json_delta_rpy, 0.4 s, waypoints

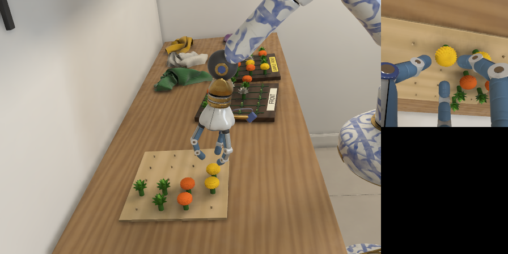R 568 88 82, 18 3 -98, 34 94 9, 42, tips 0 -29 147, 25 15 147, -25 14 146. Base. Camera 469 1045 663, 14 -88 -45, -99 -10 -11

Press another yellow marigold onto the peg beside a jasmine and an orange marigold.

{"arm": {"position": {"x": 0.4, "y": 4.2, "z": -4.3}, "rotation": {"roll": 0.0, "pitch": 0.0, "yaw": -0.1}, "thumb": {"thumb_x": 0.0, "thumb_y": 0.6, "thumb_z": 0.2}, "index": {"index_x": 0.0, "index_y": -0.1, "index_z": 0.1}, "middle": {"middle_x": -0.1, "middle_y": 0.0, "middle_z": -0.1}}, "base": {"forward": 0.1, "left": 0.2, "turn_left": 0.0}}
